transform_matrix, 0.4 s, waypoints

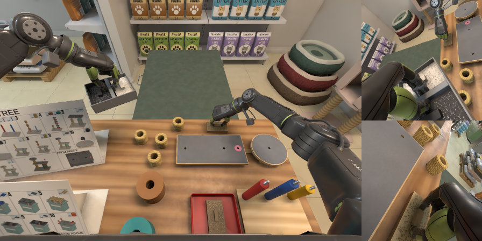R 571 -190 37, 10 0 -100, 2 100 0, 19, tips 15 23 124, 15 70 125, 6 44 67, -10 41 59, -21 41 53. L 515 245 331, -1 0 -100, -50 87 1, 7, tips 15 -35 124, 23 -57 125, 7 -57 125, -10 -43 56, -22 -42 51. Base. Head 0 52. Camera 100 1 680, 61 0 -79, 0 -100 0
right matrix: -0.995 0.020 0.099 0.571 0.020 1.000 0.001 -0.190 -0.099 0.003 -0.995 0.037; gripper: 0.019; thumb: 0.015 0.023 0.124; index: 0.015 0.070 0.125; middle: 0.006 0.044 0.067; ring: -0.010 0.041 0.059; little: -0.021 0.041 0.053
left matrix: -0.866 -0.501 -0.010 0.515 -0.501 0.866 0.005 0.245 0.006 0.009 -1.000 0.331; gripper: 0.007; thumb: 0.015 -0.035 0.124; index: 0.023 -0.057 0.125; middle: 0.007 -0.057 0.125; ring: -0.010 -0.043 0.056; little: -0.022 -0.042 0.051
base: 0.000 0.000 0.000
head: 0.000 0.909

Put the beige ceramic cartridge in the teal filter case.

right matrix: -0.989 0.109 0.097 0.569 0.109 0.994 -0.009 -0.178 -0.097 0.001 -0.995 0.060; gripper: 0.004; thumb: 0.016 0.030 0.123; index: 0.016 0.062 0.124; middle: 0.006 0.045 0.064; ring: -0.010 0.042 0.057; little: -0.021 0.042 0.051
left matrix: -0.866 -0.500 -0.009 0.514 -0.500 0.866 -0.002 0.244 0.009 0.003 -1.000 0.332; gripper: 0.000; thumb: 0.016 -0.054 0.117; index: 0.021 -0.047 0.121; middle: 0.006 -0.047 0.121; ring: -0.010 -0.043 0.055
head: 0.000 0.902
